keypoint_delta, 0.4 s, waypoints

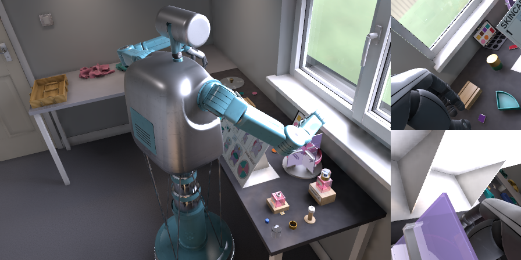R 364 1007 1198, -1 100 0, -78 -1 62, 15, tips 15 32 124, 22 63 126, 4 62 125. L -45 780 1666, 0 100 0, -100 0 -6, 16, tips 15 -31 124, 21 -62 126, 4 -63 125. Base. Camera 1844, -5 58 81, 100 8 0

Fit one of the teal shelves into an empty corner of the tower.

R500371500503500497496500503t500500500i500499500m500500500 L500500500t500500500i500499500m500500500
